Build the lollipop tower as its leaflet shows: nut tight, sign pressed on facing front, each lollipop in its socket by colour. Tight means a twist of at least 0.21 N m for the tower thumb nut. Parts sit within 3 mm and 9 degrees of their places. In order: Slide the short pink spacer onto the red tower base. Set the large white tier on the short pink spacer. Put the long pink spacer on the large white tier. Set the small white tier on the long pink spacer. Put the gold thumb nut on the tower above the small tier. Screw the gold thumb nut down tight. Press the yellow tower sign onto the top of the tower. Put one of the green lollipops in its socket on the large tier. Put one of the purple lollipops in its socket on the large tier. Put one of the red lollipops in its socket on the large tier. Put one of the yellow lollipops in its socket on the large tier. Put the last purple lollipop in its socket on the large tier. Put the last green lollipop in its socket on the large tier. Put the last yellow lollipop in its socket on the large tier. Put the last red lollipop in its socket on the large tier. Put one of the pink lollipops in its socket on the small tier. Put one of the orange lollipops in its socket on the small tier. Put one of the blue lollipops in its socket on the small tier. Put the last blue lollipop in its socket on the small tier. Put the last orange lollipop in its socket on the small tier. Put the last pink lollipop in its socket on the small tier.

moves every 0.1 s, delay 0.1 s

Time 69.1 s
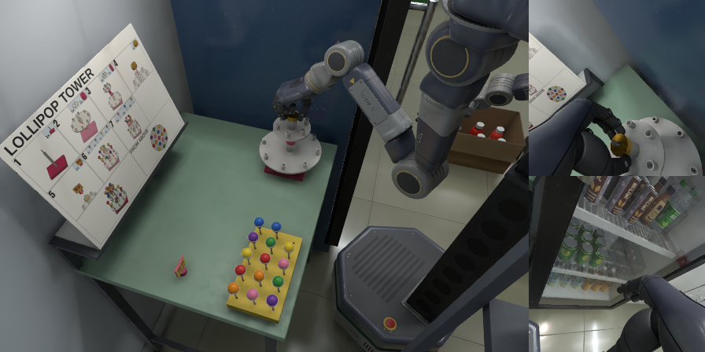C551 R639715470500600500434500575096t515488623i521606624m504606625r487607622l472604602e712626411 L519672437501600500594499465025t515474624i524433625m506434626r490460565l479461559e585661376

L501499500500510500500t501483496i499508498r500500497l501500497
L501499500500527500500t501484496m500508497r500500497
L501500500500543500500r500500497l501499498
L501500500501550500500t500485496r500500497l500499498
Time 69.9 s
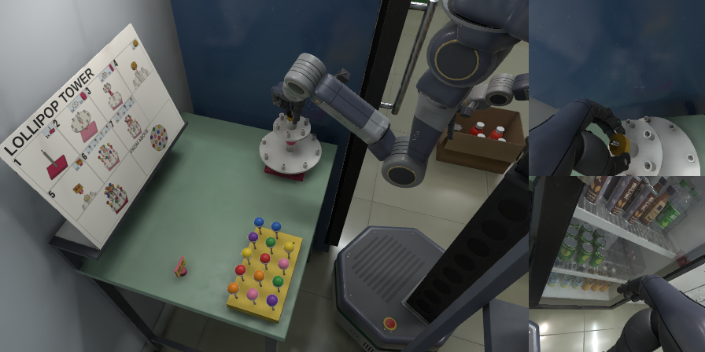C551 R639715470500600500434500575096t515488623i521606624m504606625r487607622l472604602e712626411 L519672437500600499500499400023t515473624i524435625m506434625r490460558l479460553e575660388

L501499500501522500500
Lr499499499l500499499
hold
hold
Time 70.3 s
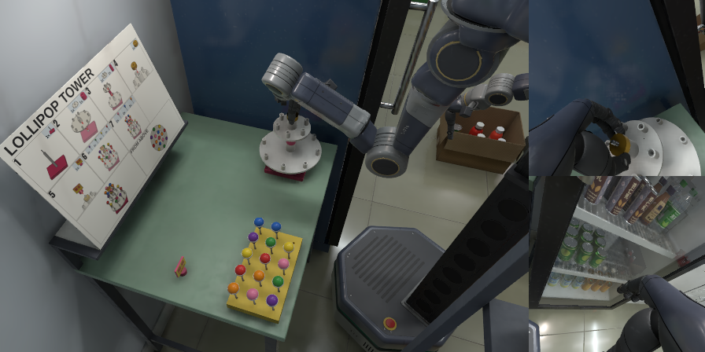C551 R639715470500600500434500575096t515488623i521606624m504606625r487607622l472604602e712626411 L519672437500600500480500402023t515473624i524435625m506434625r490458557l478458552e571660390

L502499500500499500500t500492498i500503499m500504499
L502499500500498500500t501500500i500499500m500501500r501500500
L501499500500495500500t500501500i500498500m500499500
L501500500500488500500t500502500i500497500m500497500
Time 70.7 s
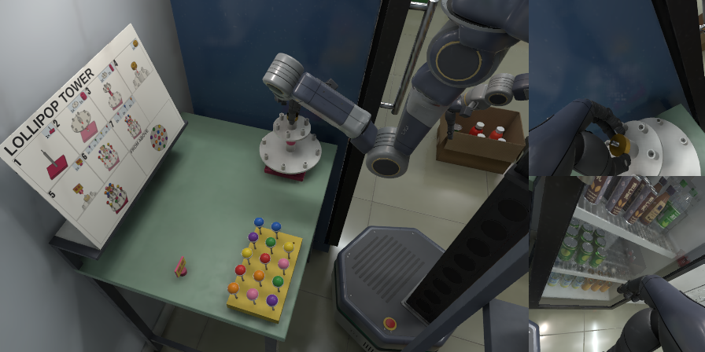C551 R639715470500600500434500575096t515488623i521606624m504606625r487607622l472604602e712626411 L519671437500600500484500401026t515475624i524434625m506433625r491458557l478458552e572660390

L501500500499470500500t500503500i500496500m500496500
L500500499499452500500
L500499499500446501500
L500499499500447501500m500499500r500502502l500502502
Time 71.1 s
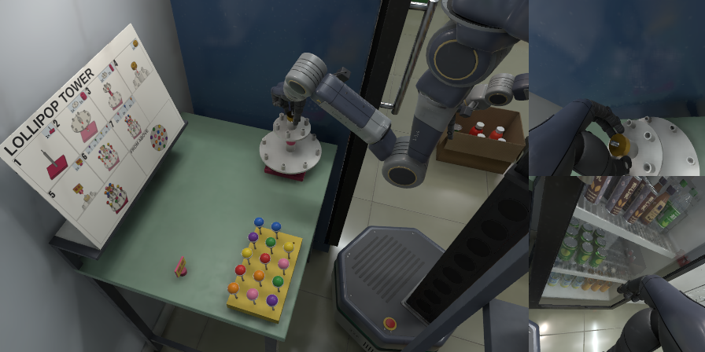C551 R639715470500600500434500575096t515488623i521606624m504606625r487607622l472604602e712626411 L519672437501600499545498411033t515477624i524430625m506429625r491458557l478458552e583661381

L500499499500449501500t500501500i500499501m500499500r499501506l500501503
L500499499500449501500m500499500l500501504
L499499499500459501500i500499500r500501504
L499499500500479501500r500500502
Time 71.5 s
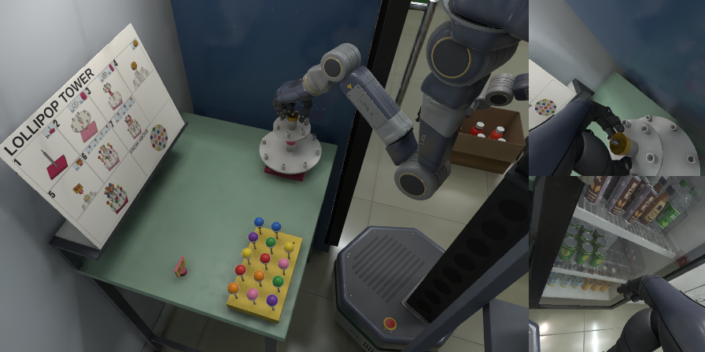C551 R639715470500600500434500575096t515488623i521606624m504606625r487607622l472604602e712626411 L519671437501600500594499466034t515478624i524429625m506428626r490460563l478460556e586661376

Li500499500r500500502l500500502
Lr500500502
Lr500500502
Ll500500501
Lt500497500i500504500m500504500l501501502
